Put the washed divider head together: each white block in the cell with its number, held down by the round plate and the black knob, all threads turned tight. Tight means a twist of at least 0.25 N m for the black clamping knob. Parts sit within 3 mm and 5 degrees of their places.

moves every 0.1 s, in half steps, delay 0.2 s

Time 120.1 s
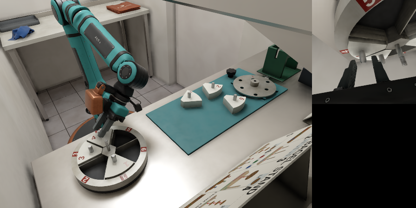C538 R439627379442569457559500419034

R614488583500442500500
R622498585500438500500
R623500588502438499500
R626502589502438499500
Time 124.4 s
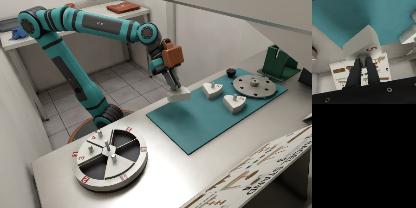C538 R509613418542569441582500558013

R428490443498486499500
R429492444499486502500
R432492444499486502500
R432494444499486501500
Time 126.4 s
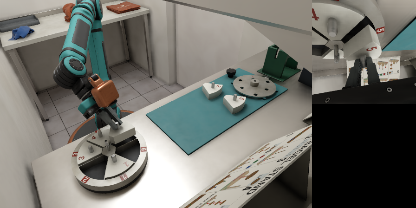C538 R459619377561569461553500585013

R498504501
R498508501
R498512501502500499500
R498512501
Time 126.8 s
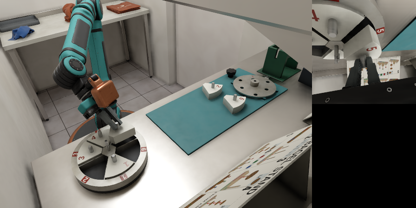C538 R459620377561569461553500585013

R497512499
R496510498
R496510498
R497512499
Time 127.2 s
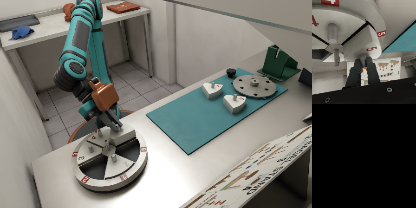C538 R459622377562569462553499585013

R498518501
R498524501
R499528503
R499526503
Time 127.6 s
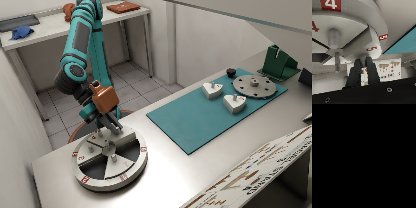C538 R459625376562569462553499585013

R499522503
R498514501
hold
R498502501
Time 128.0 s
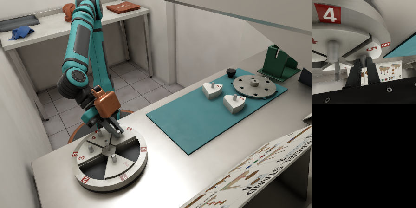C538 R459629377562569462553499585013

hold
hold
R498500501501502502521
hold
hold
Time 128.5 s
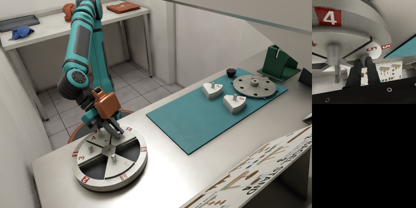C538 R459630377562569461553500585013

hold
R500486500
R500464500
R501428502
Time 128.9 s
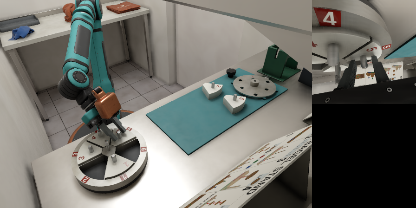C538 R459630377561569461554500584034

R503390505500498500500
R522380524499496498500
R556398550499492498500
R585438574499490498500
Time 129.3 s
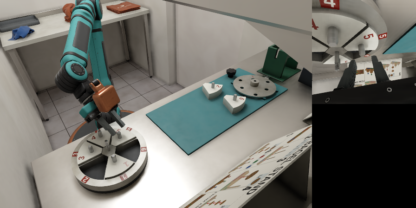C538 R459621377561569461554500584034

R601476588499488498500
R606502591499486498500
R606514591499486498500
R604518589501486497500
